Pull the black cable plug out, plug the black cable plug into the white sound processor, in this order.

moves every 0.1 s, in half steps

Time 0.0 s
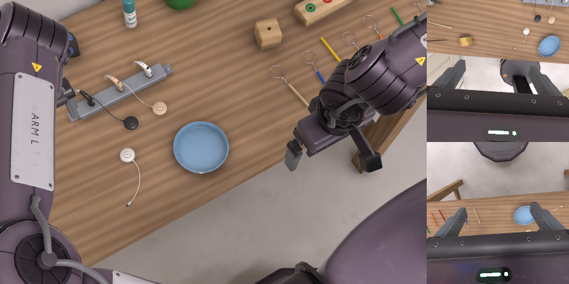C568 R550770356500600500414500449110e603648374 L440748352500600500586500551110e460662280

R502500500500500500489 L504498498
R488502506502516504500
R462508515506542512475
R433514527508560518500
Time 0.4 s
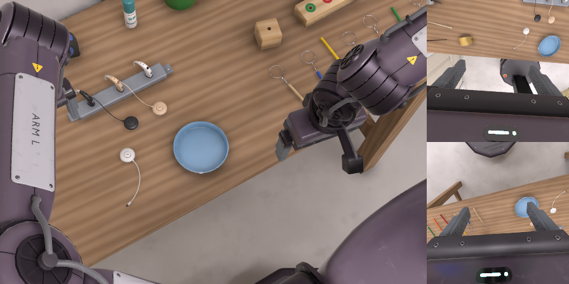C568 R544772359495600503405496469091e601650375 L440748352500600500586500551110e460662280

R411520536506568522474
R401522542504570524500
R399522544501570526486 L502498500
R399522542499570528500
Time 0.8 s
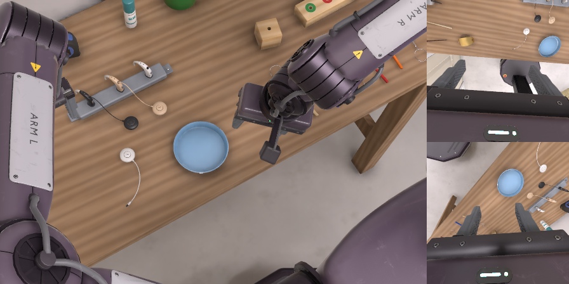C568 R521777368481597512405479522059e590659380 L439748352500600500586500551110e460662280

R399520542497568530486e450550513
R399520544493568532500e452554511
R399520544491568534487
R399522544489566536500
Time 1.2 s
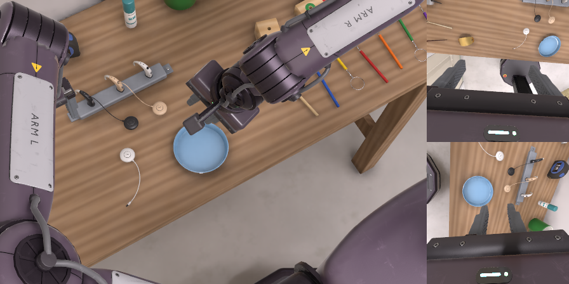C568 R498782378467592521436462567032e579670382 L440748352500600500586500551110e460662280

R397522542487564536493
R397520542483562538500
R399520542481562540500
R399520544479560540500
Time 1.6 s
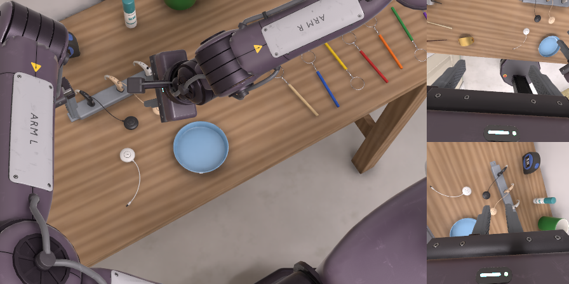C568 R474788388454584528487462592025e570687384 L439748352500600500586500551110e460662280

R399520542477558542500
R407518538475558544500
R421516532473556545500
R441510527475548542500
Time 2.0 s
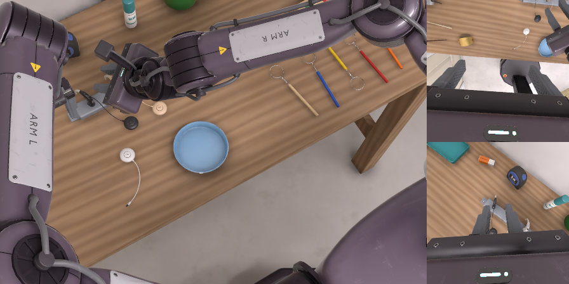C568 R455792396442574535537485592025e563705381 L439748352500600500586500551110e460662280

R462506517477540536500
R480500510485526526500
R496498504494510512500
hold
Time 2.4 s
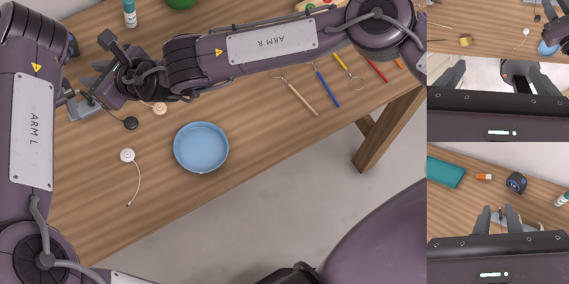C568 R450793399438569538552500585025e563713380 L440748352500600500586500551110e460662280

hold
hold
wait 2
R506496496
hold
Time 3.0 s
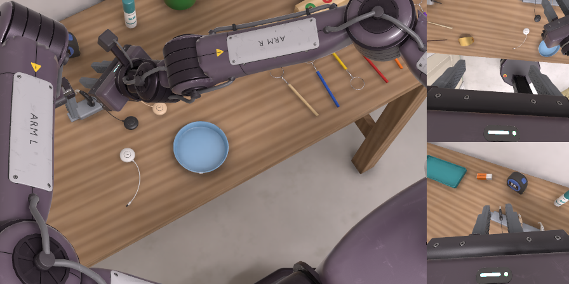C568 R451793398438569538552500585025e563713380 L440748352500600500586500551110e460662280

hold
hold
L504500498
R504506498e494510494 L504508498e500510508
R504522500e494524494 L504522500e500524510
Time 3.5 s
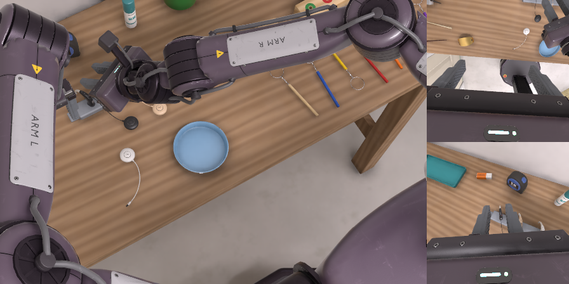C568 R451795398438569538552500585025e563713380 L440750352500600500586500551110e460663280

R502534500e494538494 L504534500e500538510
R502546500e494548494 L502544500e498546508
R504548500e496552494 L502548498e498546508
R504540498e496546496 L504542498e500542508
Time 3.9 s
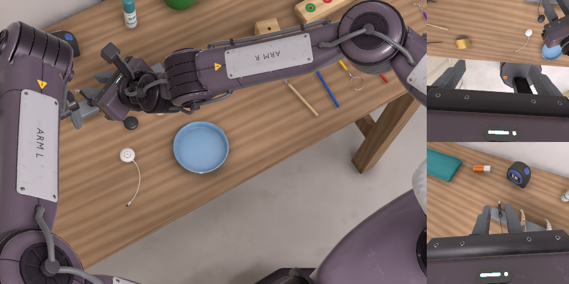C568 R451805398438569538552500585025e563722380 L440760352500600500586500551110e460672280

R504536498e496544496 L504538498e500542508
R504536498e496544496 L504534498e500542508
R504536498e496544496 L504536498e500542508
R504538500e496544496 L504538500e500542508
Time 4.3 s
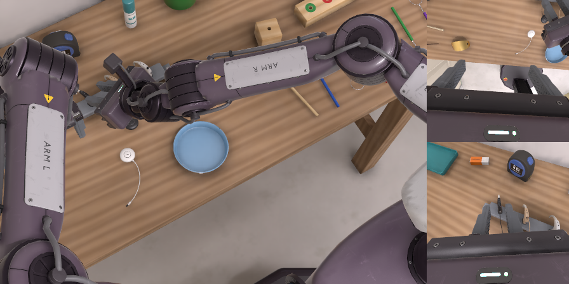C568 R451814398438568538552500585025e563731380 L440769352500600500586500551110e460681280

R502538500e496544496 L502538498e500540508
R502534498e496542496 L502532498e502538508
R504522498e498534498 L504522498e504534508
hold
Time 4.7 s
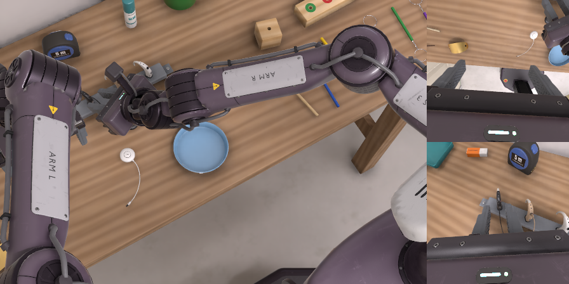C568 R451821398438569538552500585025e563739380 L440776352500600500586500551110e460689280

hold
L504498500
hold
R502500498
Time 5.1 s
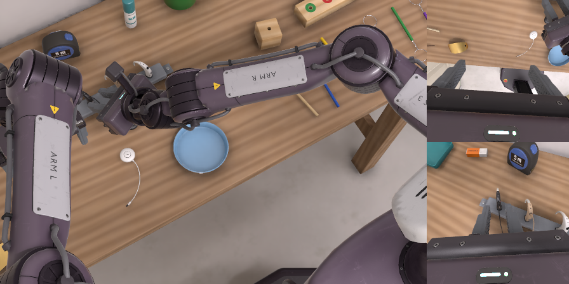C568 R451820398438568538552500585025e563739380 L440775352500600500586500551110e460690280

R502500500500500500489
R498504504502500502500
R494510508
R492512508
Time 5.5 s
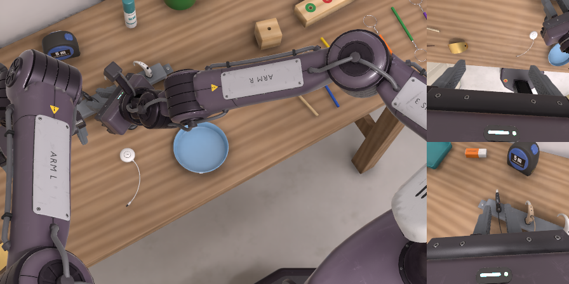C568 R449822400437568538552500585016e562741379 L440775352500600500586500551110e460690280

R492510506
R494508504
R496508504e494522488
R498504502e498524492
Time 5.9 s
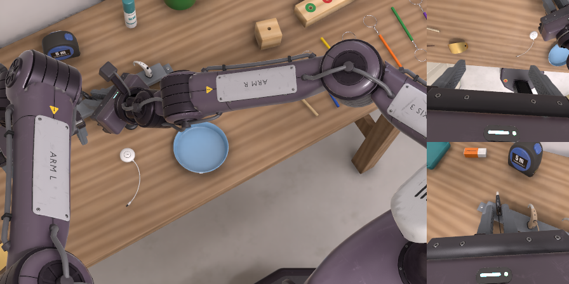C568 R447824401437568538552500585014e560744377 L440776352500600500586500551110e460690280

R500502502
hold
hold
R504498500500500502486
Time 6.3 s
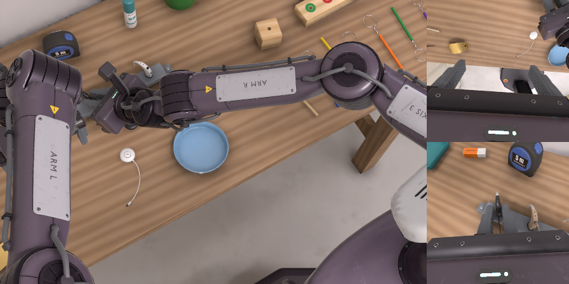C568 R447825401437568538552500585014e560746376 L440775352500600500586500551110e460690280

hold
hold
hold
hold
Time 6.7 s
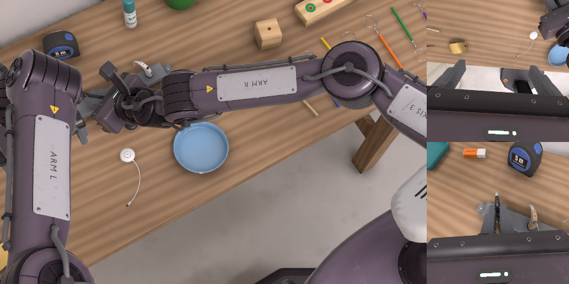C568 R447825401437567538552500585007e561746377 L440775352500600500586500551110e460690280

hold
hold
hold
R502498498500500500510
R502498498500500500507
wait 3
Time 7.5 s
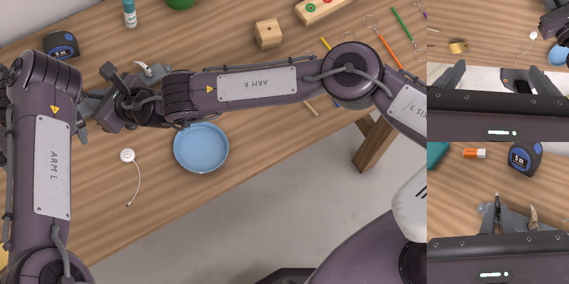C568 R447825401437567538552500585014e561746376 L440775352500600500586500551110e460690280

hold
R506496498
R506494498
R506494500500498498500
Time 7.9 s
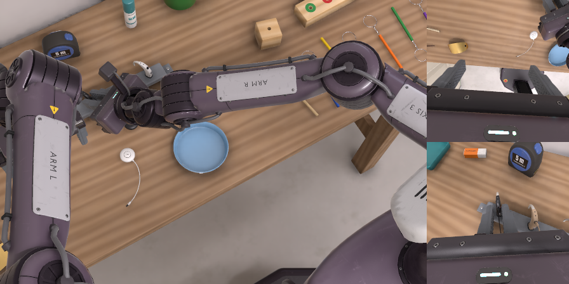C568 R447825401437567538552500585014e561746377 L440775352500600500586500551110e460690280

hold
hold
hold
R504498498500502502500
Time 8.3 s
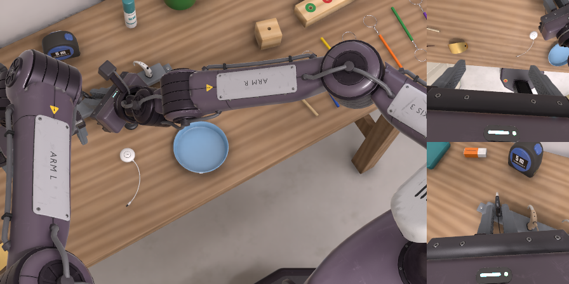C568 R447824401437568538551500586014e561745377 L440775352500600500586500551110e460690280

R504498500500502502486
hold
hold
hold
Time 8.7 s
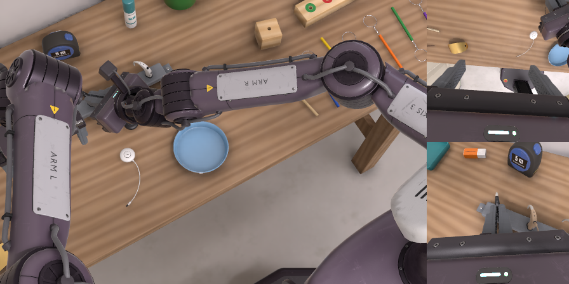C568 R447824401437568538552500585003e561746377 L440775352500600500586500551110e460690280

hold
hold
R506496498
R508494496
R510490494
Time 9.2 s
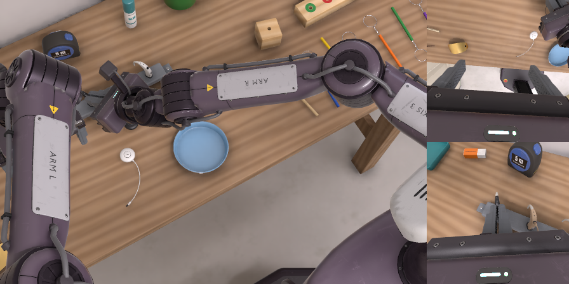C568 R447824401437568538552500585003e561745377 L439776352500600500586500551110e460690280

R516486492
R522478494
R530476503
R548476517
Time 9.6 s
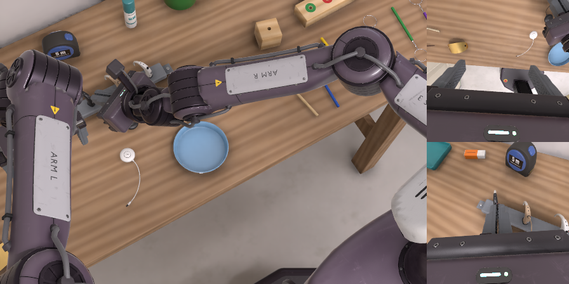C568 R451820400437567538552500585003e565742382 L440775352500600500586500551110e460690280

R567480529
R575486538
R575494542
R571504543
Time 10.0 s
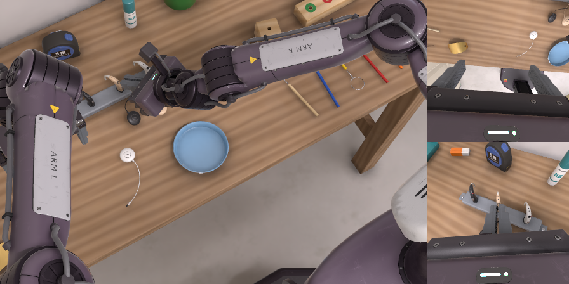C568 R467818408437568538552500585003e579736393 L440775352500600500586500551110e460690280

R561510541
R543514533
R526514523
R516514512
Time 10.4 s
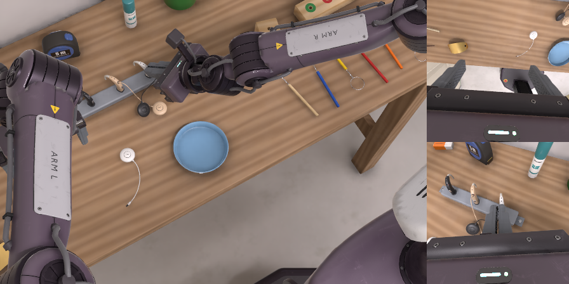C568 R476821416437568538552500586003e587736397 L440775352500600500586500551110e460690280

R508510508
R504506504
R502504502
hold
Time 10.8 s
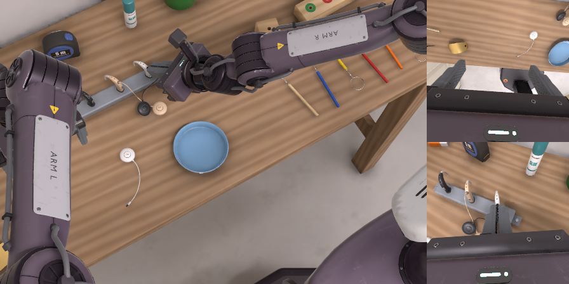C568 R477823417437568538552500585003e588737397 L440776352500600500586500551110e460690280

hold
hold
hold
hold
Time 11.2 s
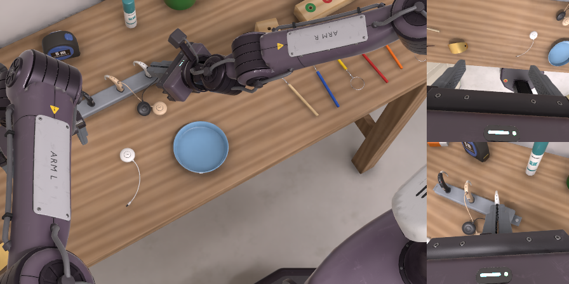C568 R477823417437568538552500585003e587737397 L440775352500600500586500551110e460690280

R502498498
hold
hold
hold
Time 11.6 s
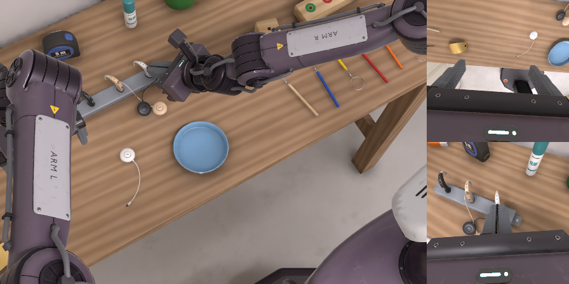C568 R477823417437568538552500585003e587737397 L440775352500600500586500551110e460690280

hold
hold
hold
hold
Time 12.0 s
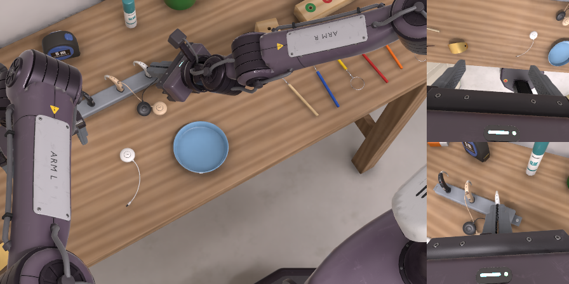C568 R477823417437568538552500585003e587737397 L440775352500600500586500551110e460690280

hold
hold
hold
R500498500500502498500
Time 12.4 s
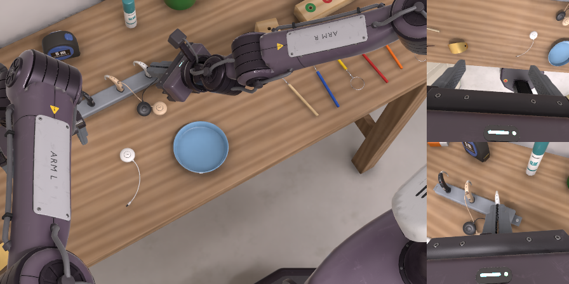C568 R477823417437568538552500585003e587737397 L440775352500600500586500551110e460690280

R500500502
R500502502
R500502502
R500502502
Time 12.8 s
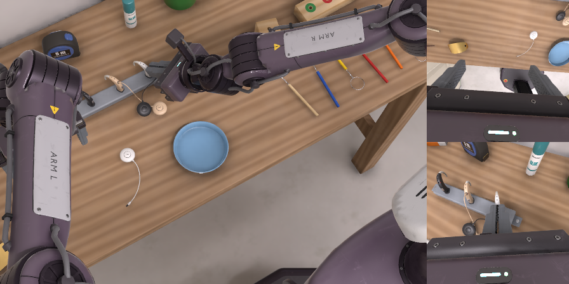C568 R476823417438568539553500585003e586738397 L440775352500600500586500551110e460690280

R500502502
R498502502
R498502502
R498504504
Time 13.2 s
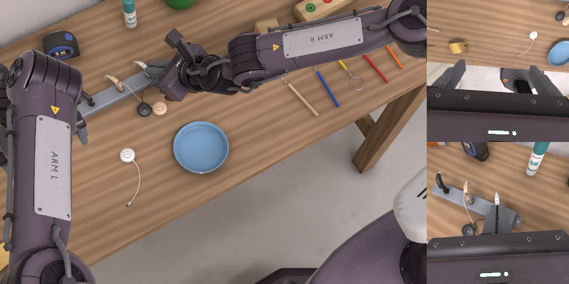C568 R476824418438568539553500585003e586738396 L440775352500600500586500551110e460690280

R498504504
R498504504
hold
R500500502500500500500
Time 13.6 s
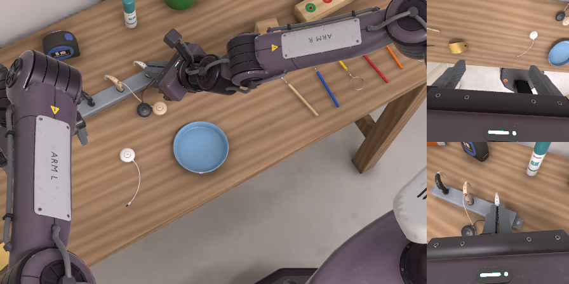C568 R475824418438568539553500585003e585739396 L440776352500600500586500551110e460690280

R502498500
hold
R504496500
hold
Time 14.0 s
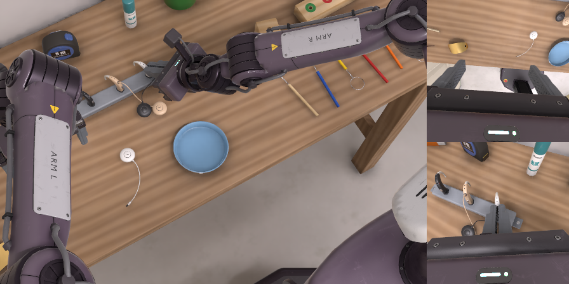C568 R475824418438569538552500585003e585739396 L440776352500600500586500551110e460690280

hold
R504496498500500500513
L504498498
hold
hold
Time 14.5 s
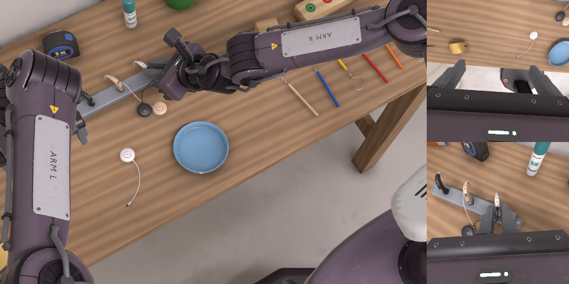C568 R475824418438569538552500585016e585738396 L440776352500600500586500551110e460690280

hold
R502500500
R502500500
R508494496
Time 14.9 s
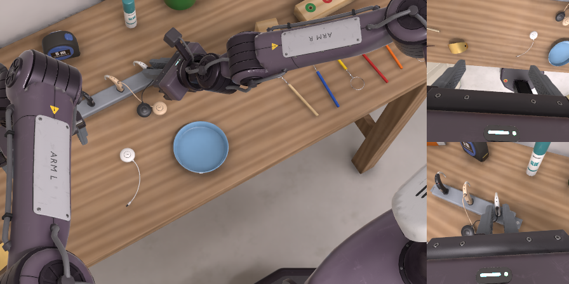C568 R476824418438569538552500585016e585738396 L440776352500600500586500551110e460690280

R514484490500500502504
R520472488
R526460485500500500519
R532438483e526456511
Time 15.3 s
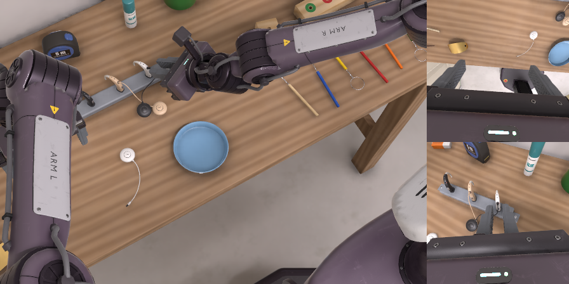C568 R480817415438568538552500585017e590735398 L440776352500600500586500551110e460690280

R534426481500500500530e532454511
R526432485e528464507
R518452490
R508474496
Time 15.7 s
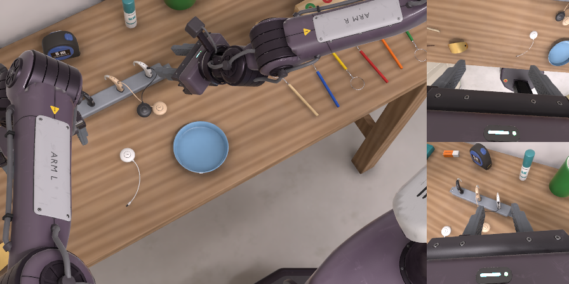C568 R485804412438568538552500585046e597726400 L440775352500600500586500551110e460690280

hold
R502498500
hold
hold
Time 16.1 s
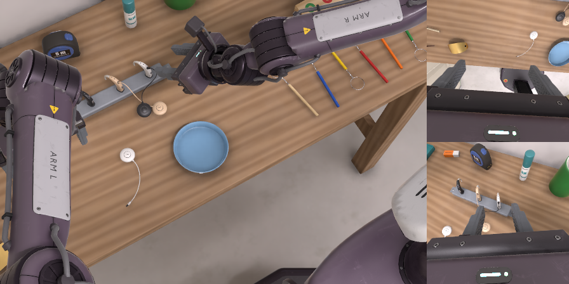C568 R485804412438568538552500585046e597725400 L440776352500600500586500551110e460690280

hold
hold
R502498500
hold
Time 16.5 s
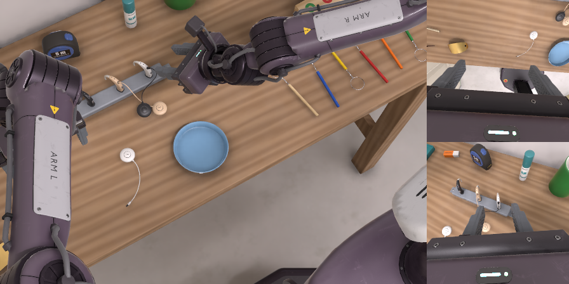C568 R485804412438568538552500585046e597725400 L440776352500600500586500551110e460690280

hold
